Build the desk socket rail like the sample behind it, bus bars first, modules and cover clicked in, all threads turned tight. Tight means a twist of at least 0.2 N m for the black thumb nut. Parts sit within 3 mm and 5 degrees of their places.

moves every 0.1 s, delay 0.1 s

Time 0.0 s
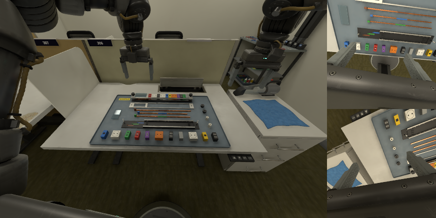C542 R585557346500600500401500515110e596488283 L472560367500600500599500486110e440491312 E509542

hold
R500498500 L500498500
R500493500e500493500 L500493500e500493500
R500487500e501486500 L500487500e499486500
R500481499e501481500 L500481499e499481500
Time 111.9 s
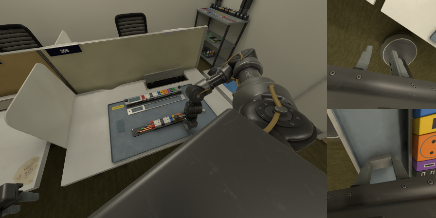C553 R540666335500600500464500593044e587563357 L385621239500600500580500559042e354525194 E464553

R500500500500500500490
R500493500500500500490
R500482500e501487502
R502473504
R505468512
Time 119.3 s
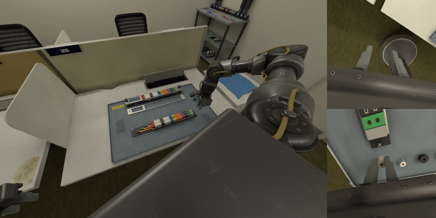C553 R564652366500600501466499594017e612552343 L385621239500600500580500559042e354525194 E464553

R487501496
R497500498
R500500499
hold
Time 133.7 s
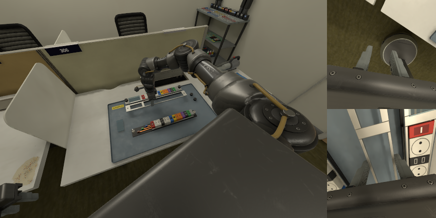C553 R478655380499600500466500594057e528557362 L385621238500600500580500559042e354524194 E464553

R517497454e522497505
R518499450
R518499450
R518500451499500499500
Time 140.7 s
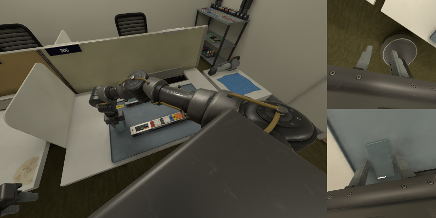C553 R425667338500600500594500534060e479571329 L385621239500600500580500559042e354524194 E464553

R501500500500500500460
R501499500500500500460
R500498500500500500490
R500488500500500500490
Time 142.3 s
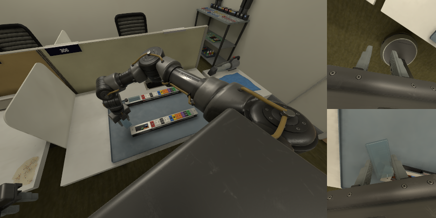C553 R439652335500600501562500578043e493557345 L385621239500600500580500559042e354524194 E464553

R517500497500481500500
R517500497500481500500
R517500497500481500500e511490507
R517500497500482500500e508490506
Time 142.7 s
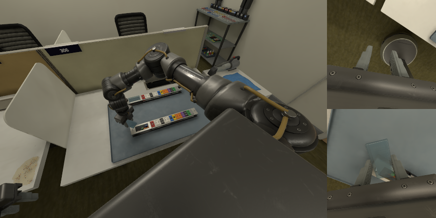C553 R446653334500600500541500591043e498555349 L385621239500600500580500559042e354524194 E464553

R516499496500482500500e509493506
R517499497500482500500e511496507
R517500497500482500500
R517500497499481500500
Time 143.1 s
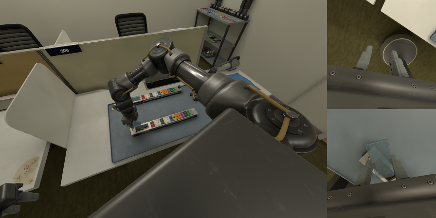C553 R454653333500600501511500599043e502552352 L385621239500600500580500559042e354525194 E464553

R517500497499481499500
R517500497500482500500
R516500497500482500500
R513501497500485500500
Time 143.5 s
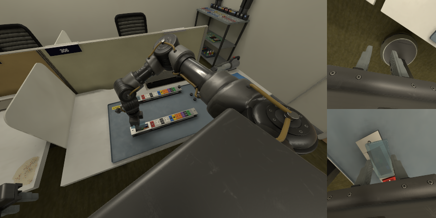C553 R461653331500600500482500598043e507550355 L385621239500600500580500559042e354524194 E464553

R509501498500490500500
R505501499500495500500
hold
hold
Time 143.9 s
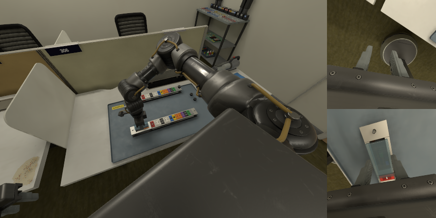C553 R465653331500600500467500594043e509549356 L385621239500600500580500559042e354524194 E464553

hold
R500507500500499500500
R500512499
R500512499
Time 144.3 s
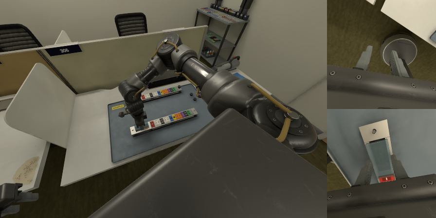C553 R465655331500600500466500594043e509550356 L385621239500600500580500559042e354524194 E464553

R499509500
R500506500
R500504500
R500505500
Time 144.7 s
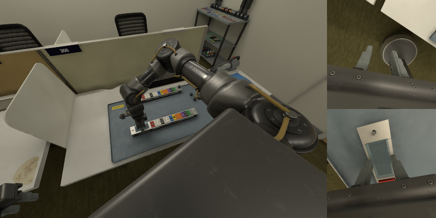C553 R465659330500600500466500594043e509554355 L385621239500600500580500559042e354524194 E464553

R500508500
R500511500
R500513500
R500514500
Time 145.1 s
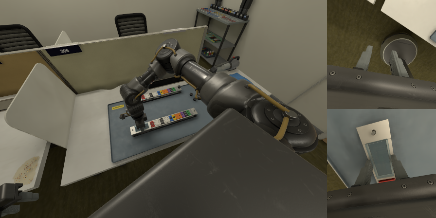C553 R465659331500600500466500594043e508554356 L385621239500600500580500559042e353525195 E464553

R500513500
R500508500
R500503500
R500500500
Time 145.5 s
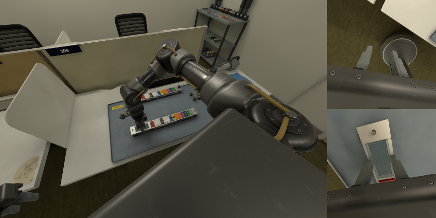C553 R465659331500600500466500594043e508554356 L385621239500600500580500559042e353525195 E464553

R500498500
hold
hold
hold
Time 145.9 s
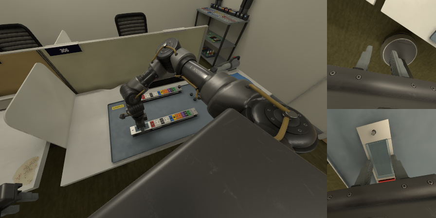C553 R465659330500600500466500594043e509554355 L385621239500600500580500559042e354524194 E464553

hold
R499500500
R500501500500500500513
hold
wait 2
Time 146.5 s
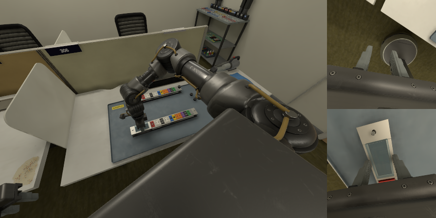C553 R465659330500600500466500594050e509554355 L385621239500600500580500559042e354524194 E464553

R500498500
R500488500
R501479501500500500486
R509483507500501500500e510483506
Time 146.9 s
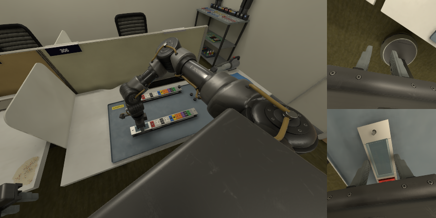C553 R465657330500600500466500594056e509552356 L385621239500600500580500559042e354524194 E464553

R518491514500502500500
R528497524500504500500
R536499532500505500500
R540500534500505500500
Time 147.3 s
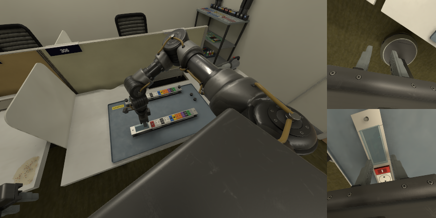C553 R473652337500600500469500595042e518547360 L385621239500600500580500559042e354525194 E464553

R541500534500505500500
R540500534500505499500
R540500534500505499500e549504507
R540500534500506500500
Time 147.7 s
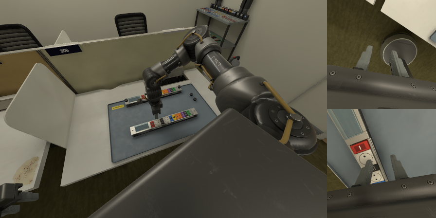C553 R490652352500600500476500597042e537546364 L385621239500600500580500559042e354525194 E464553

R540501534500506500500
R539501534500505500500
R539500534500505500500
R539499534500505500500e538506496
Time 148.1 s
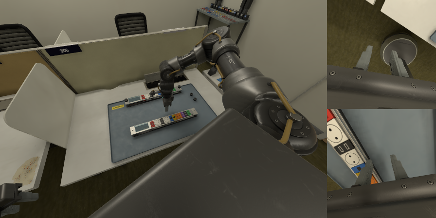C553 R507652367500600500484500599042e557547365 L385621239500600500580500559042e354524194 E464553

R540500535501505500500e535505495
R540501534501505500500
R540500534500505500500
R540500533500506499500
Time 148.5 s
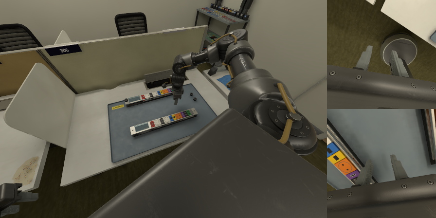C553 R524652382499600500492500600042e572548363 L385621239500600500580500559042e354524194 E464553

R539499534500506499500
R539499534500505500500
R540501534501505500500
R540504534501505500500
